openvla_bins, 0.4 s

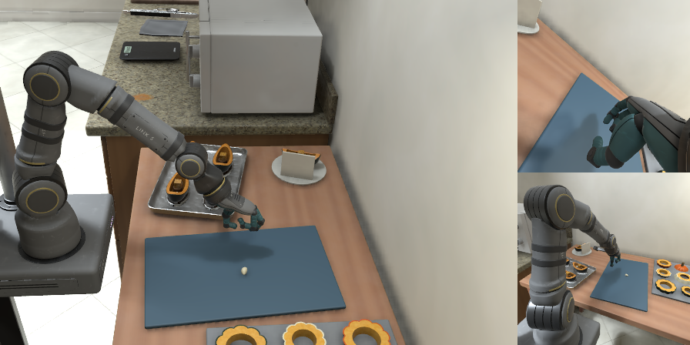R -37 133 1231, -2 81 58, 99 11 -12, 15, tips 14 20 90, 14 59 91, 5 37 62. Base. Camera 1746, 5 -82 -58

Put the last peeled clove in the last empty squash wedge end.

133 167 96 127 126 131 46 128 128 128 128 128 128 128 128 128 128 128 128
